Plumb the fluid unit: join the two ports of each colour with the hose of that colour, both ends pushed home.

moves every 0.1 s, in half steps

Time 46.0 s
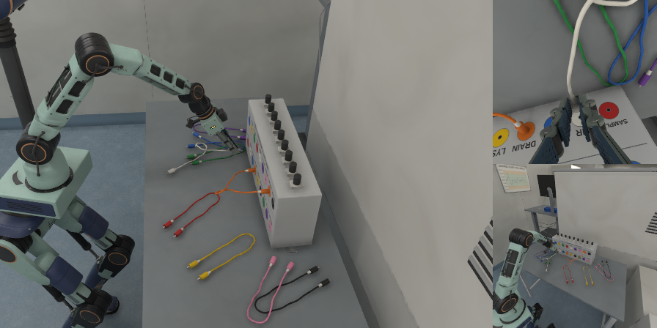C540 R504761584552585508484500599014e406651540

hold
R500498500
hold
hold
hold
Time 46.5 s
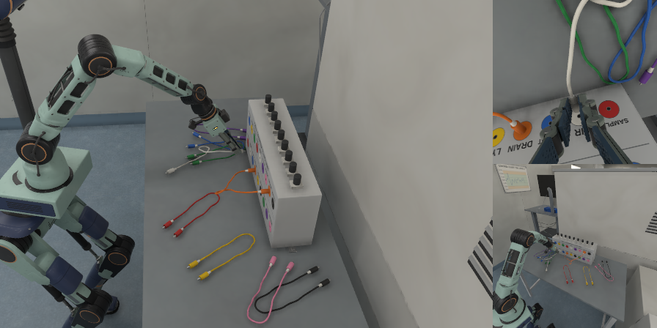C540 R505761584553584508484500599014e406652541

R506500499
R512500500
R516500501
R519498502
R521500504e517514492
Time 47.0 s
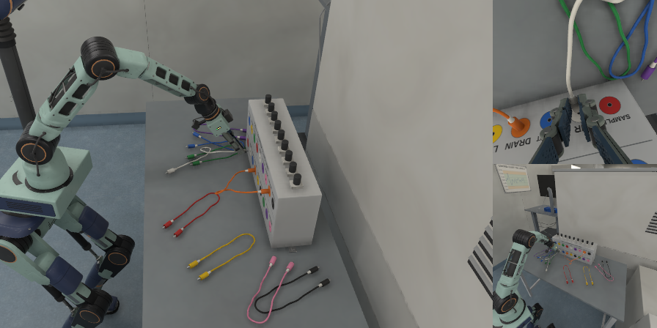C540 R509761584553584508484500599014e409654540

R523500503
R523500503501500496500
R527500504501500494500
R534498505500500492500
R540498506502500491500
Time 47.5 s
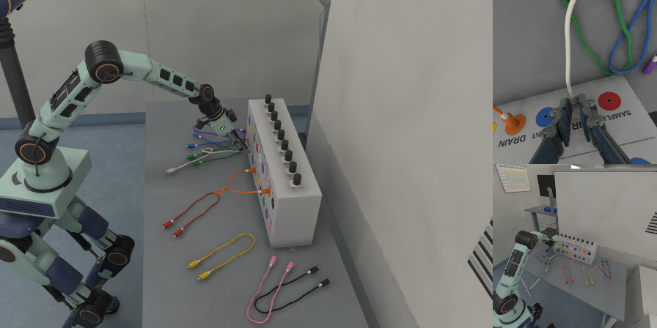C540 R512761585554584508484501599014e412656540

R536496505
R534494505
R519494502503500493500
R504494501501500496500
R496494499500500498500
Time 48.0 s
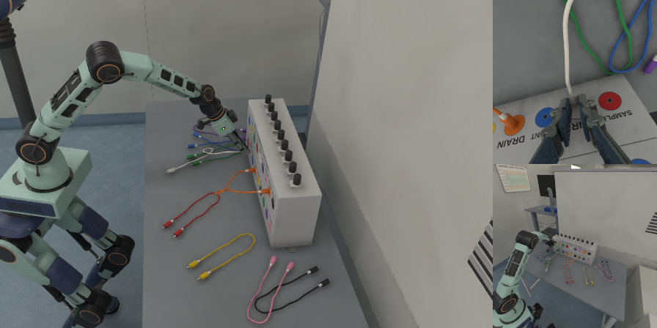C540 R512762585553584508485500599014e412656540

R489494498500500500500
hold
R489494498
hold
hold
R494496499500500502515
